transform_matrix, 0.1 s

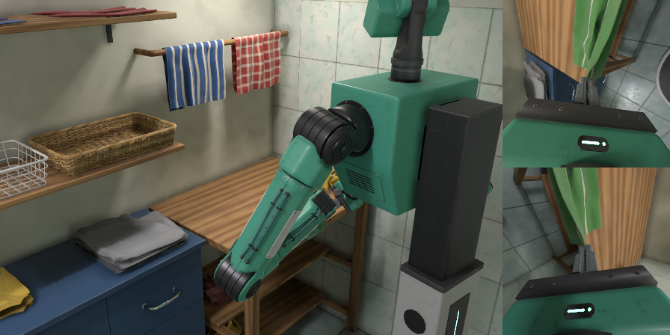R 408 -149 92, 65 11 -75, 74 12 66, 2. L 369 103 91, 65 12 -75, -74 -13 -66, 2. Base. Camera -669 1011 894, 74 -55 -38, -60 -80 0
right matrix: -0.164 0.741 0.651 0.408 0.986 0.119 0.113 -0.149 0.006 0.661 -0.751 0.092; gripper: 0.002
left matrix: 0.176 -0.739 0.651 0.369 -0.984 -0.131 0.117 0.103 -0.002 -0.661 -0.750 0.091; gripper: 0.002
base: 0.000 0.000 0.000

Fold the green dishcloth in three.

right matrix: -0.163 0.821 0.547 0.426 0.987 0.133 0.095 -0.146 0.006 0.555 -0.832 0.095; gripper: 0.000
left matrix: 0.176 -0.818 0.547 0.388 -0.984 -0.150 0.093 0.106 0.006 -0.555 -0.832 0.094; gripper: 0.000
